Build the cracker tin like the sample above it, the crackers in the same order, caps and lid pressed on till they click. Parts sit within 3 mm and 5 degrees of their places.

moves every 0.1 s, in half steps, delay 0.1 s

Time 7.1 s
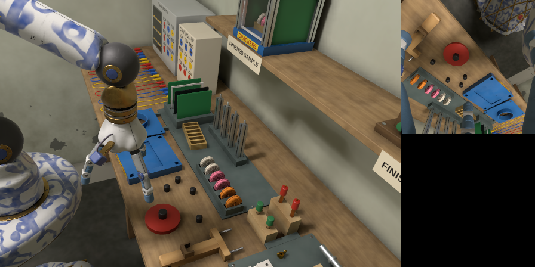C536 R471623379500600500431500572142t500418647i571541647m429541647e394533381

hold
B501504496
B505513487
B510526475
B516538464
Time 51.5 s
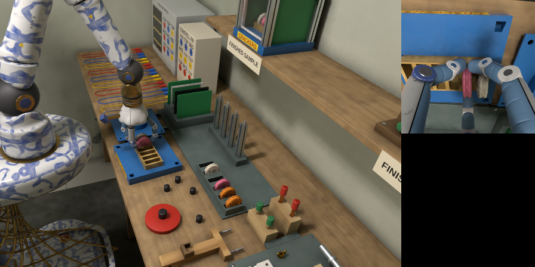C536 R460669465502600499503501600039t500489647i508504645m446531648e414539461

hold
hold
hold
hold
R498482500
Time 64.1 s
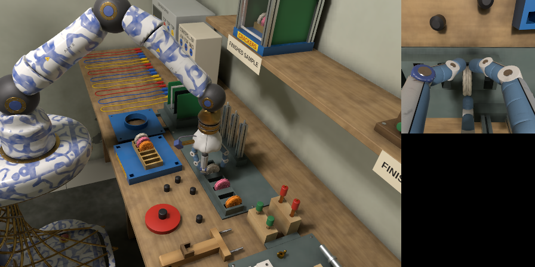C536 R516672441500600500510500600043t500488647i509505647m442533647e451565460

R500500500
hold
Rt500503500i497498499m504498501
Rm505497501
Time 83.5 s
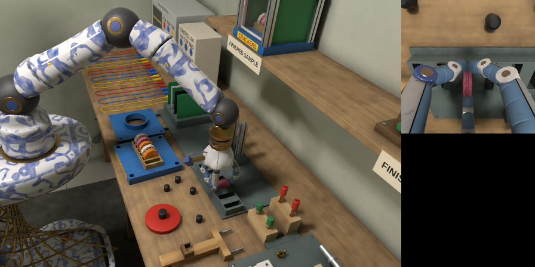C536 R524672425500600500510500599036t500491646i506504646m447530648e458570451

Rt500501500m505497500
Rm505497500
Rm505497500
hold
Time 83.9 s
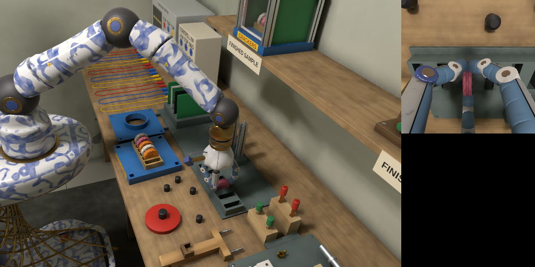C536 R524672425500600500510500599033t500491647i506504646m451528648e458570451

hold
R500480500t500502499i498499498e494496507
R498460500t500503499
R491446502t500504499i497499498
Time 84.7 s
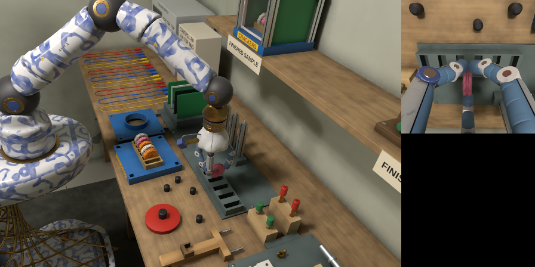C536 R517658428501600500509500600032t500492647i506504646m451528648e450561453

R406488534500496502500
R404492536e429448515
R404492536502496502500e428452511
R403494538
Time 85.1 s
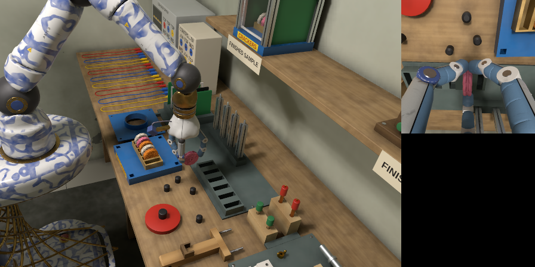C536 R497655435501600500507500600032t500492647i507504646m451528648e435548457

R404496534500498502500
R406504534500498502500
R417516531500498502500
R444530520500498502500
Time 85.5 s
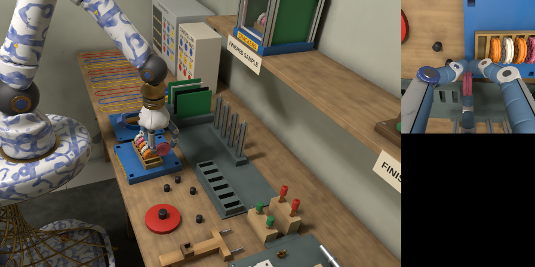C536 R476656443501600500505500600032t500492647i507504646m451528648e418539455

R471536512
R489524504
hold
hold
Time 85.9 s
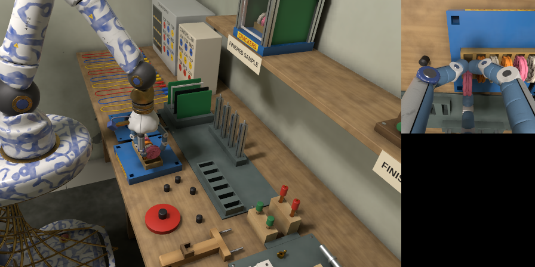C536 R470661445500600500504500600032t500492647i507504646m451528648e416538455

hold
hold
R500500500
R500502500
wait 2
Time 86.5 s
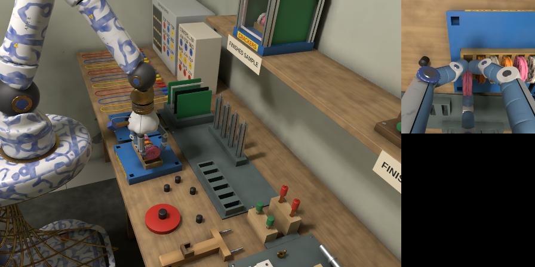C536 R470662445500600500504500600032t500492647i507504646m451528648e416539456

hold
R500502500500498500500
R500506500500496498500
R500508500
R498508500498498498500
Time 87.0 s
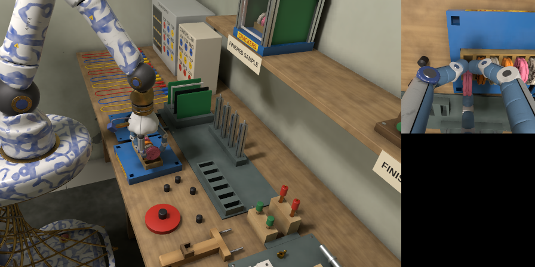C536 R470662445501600500503500600032t500492647i507504646m451528648e417539456

R500512500
R500514500
R500516500
R500516500
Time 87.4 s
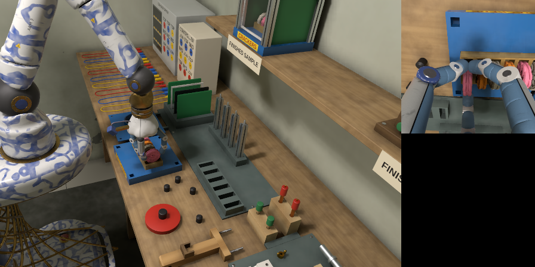C536 R470665445502600499502501600032t500492647i507504646m451528648e418539456

R500516500
R500516500
R500510500
hold
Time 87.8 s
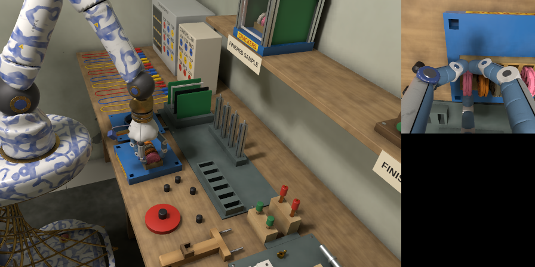C536 R470669445502600499502501600032t500492647i507504646m451528648e422541457

R500500500
hold
Rt500497500i502500501m495503500
hold
Rm495503500
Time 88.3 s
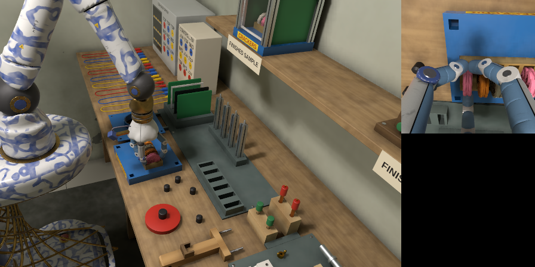C536 R470669445502600499502500600033t500492647i507505646m450528648e422541457

Rt500497500m495503499
Rt500498500m495503499
Rt500499500
hold
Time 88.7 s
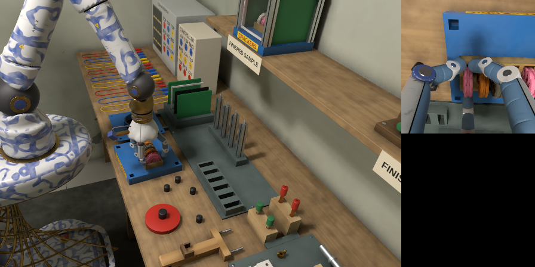C536 R470669445502600499502501600041t500488647i508504647m444532647e422541457

hold
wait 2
R498482500
R496462499
R497452497
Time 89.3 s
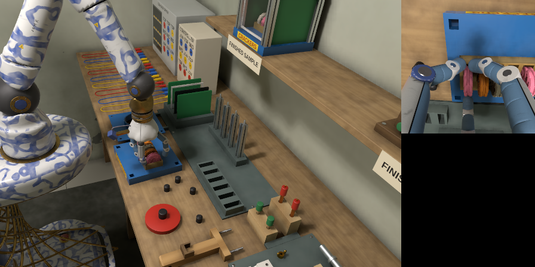C536 R470668445502600500502500600043t500488647i508504647m442533647e420540457

R500454498
R500472500
R500490500
hold
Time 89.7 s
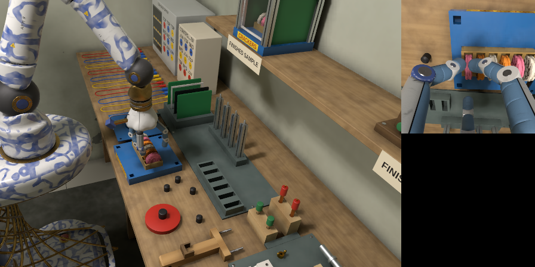C536 R470659445502600500502500600043t500488647i508504647m442533647e413537453

hold
Rt500498500i497499499m505497501
hold
Rm505497501
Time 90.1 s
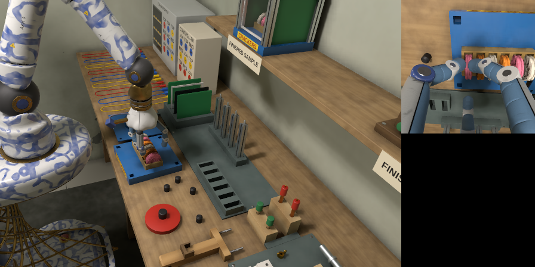C536 R470659445502600499502500600041t500487647i507504646m444532647e413537453

Rt500498499m504498501
Rm503498501
Rt500498500m503498501
Rt500498500m504498501
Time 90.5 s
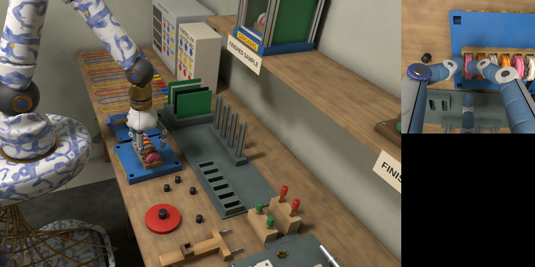C536 R470659445502600499502500600038t500485646i505503646m449529648e413537453

Rt500498500m504498501
Rt500498499m504498500
Rt500498499m504498500
Rt500497500m504498501
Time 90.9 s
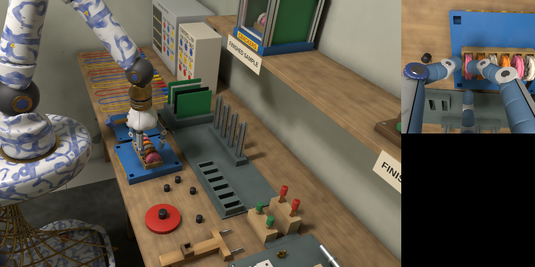C536 R470659445502600499502500600036t500483646i505503646m453527649e413537453

Rt500496501
R504498501t500486501m509495501
R525494510502494498500t500487501m510494501
R549490517503490497500t500486501m510494501e522512519
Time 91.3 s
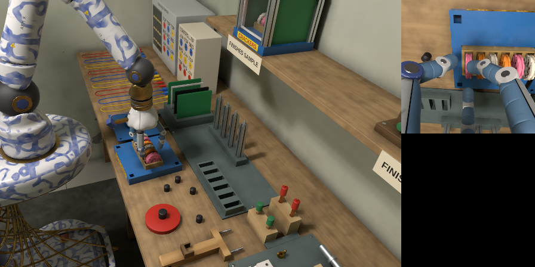C536 R471658445502600500502500600037t500473647i505503646m459523650e413537454

R573486522501486494500t500485500m510494500
R588482528502482492500t500485500m510494500
R596480528504482491500t500489499m510494499
R600480530504482491500m510494499
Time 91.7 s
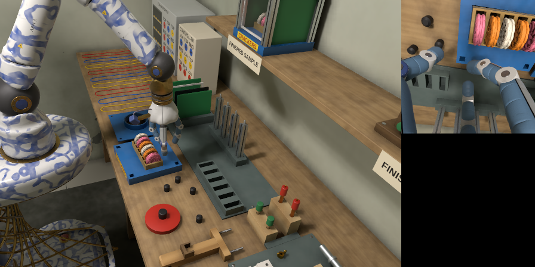C536 R488655451506600502490499599040t500455647i505503646m472516651e420541458

R600480530503480488500t500498500m510494499
R598480530503480488500m510494498
R598480530503480488500m510494497e548532513
R600480530503480488500m510494497e548536513
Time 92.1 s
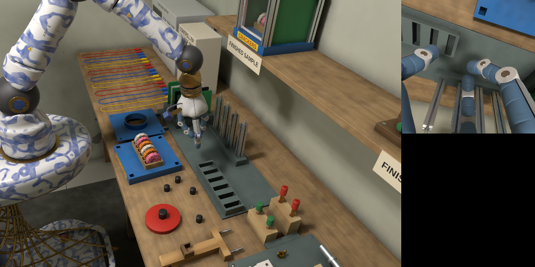C536 R510650457512599505475498597033t500452647i505503646m483509649e431547460

R598480530503482488500m510495497
R588482526502484490500m507496498
R573490520502486490500
R552500516502490492500
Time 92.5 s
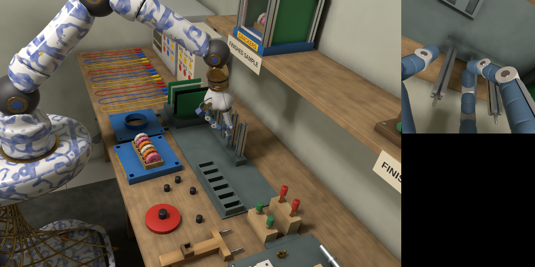C536 R530646464518598508462499592027t500451647i506503646m492504647e442556462

R527502508
R510500502
hold
hold
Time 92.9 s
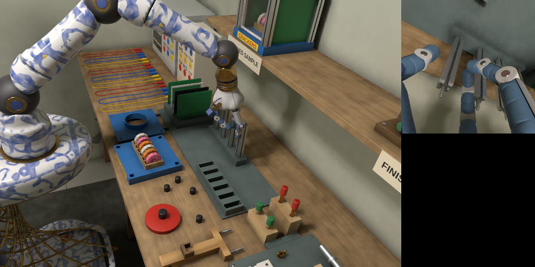C536 R536647465520598509459500591027t500451647i506503646m493504647e446560462

R509512504500494498500t500503500i498500501m503499500
R521524509500490498500t500505500i497499501m504498500
R526528510500490500500i497499500
R526526512500492500500t500505500
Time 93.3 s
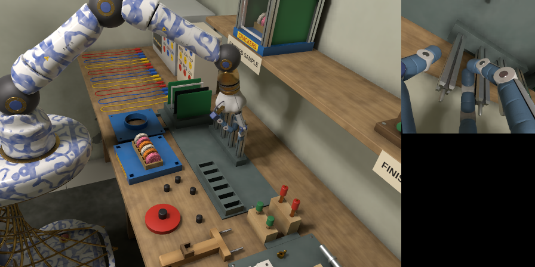C536 R539650467520597510455500589024t500455647i506503648m493504648e448562462

R525520510t500505500
R523514507500498500500t500505500
R514508503t500505500
Rt500506500
